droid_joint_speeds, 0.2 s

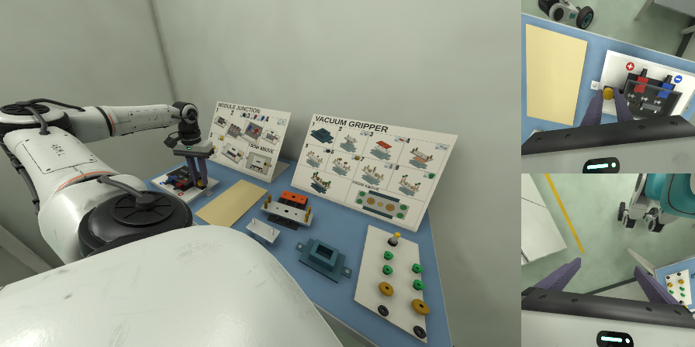R joints -1 130 27 114 -43 93 -144, 321 -310 257, 0 0 -100, 0 100 0, 128. L joints 70 124 -78 95 -79 84 -158, 154 671 49, 0 0 -100, -78 62 0, 25. Torso joints 333. Base. Head 63 33. Camera 111 79 442, 38 75 -55, 89 -46 0

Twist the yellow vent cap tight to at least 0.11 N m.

[0.00, 0.00, 0.00, 0.00, 0.00, 0.00, 0.00, 0.00, 0.00, 0.00, 0.00, 0.00, 0.00, 0.00, 0.00, 0.69, 0.000, 0.000, 0.000, 0.00, 0.00, 0.00]
